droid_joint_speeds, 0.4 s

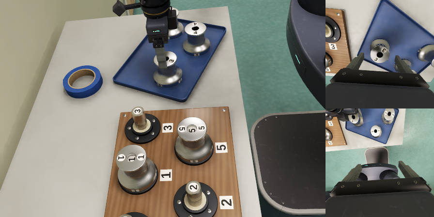R joints -55 8 -17 94 -13 91 39, 331 -83 335, 0 0 -100, 0 -100 0, 110. L joints -15 49 7 81 -28 61 35, 530 58 82, 0 0 -100, 0 -100 0, 92. Torso joints 495. Camera 431 733 636, 13 -65 -75, -99 -4 -13

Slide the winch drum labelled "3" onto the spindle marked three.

[0.00, 0.00, 0.00, 0.00, 0.00, 0.00, 0.00, 0.00, 0.03, 0.15, -0.05, 0.05, -0.04, -0.21, 0.03, 0.33, 0.000]
